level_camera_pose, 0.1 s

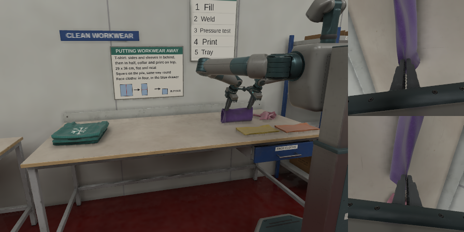R 605 363 1692, -10 88 47, -18 -48 86, 5. L 412 363 1651, -11 88 47, 18 48 -86, 5. Base. Camera 1285, 0 24 97, 100 2 0
R651591673490588547482452586005 L603591663489588547518548414005 B500500500

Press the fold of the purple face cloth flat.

R652597667489584553482446582005 L604597657488584553518554418005
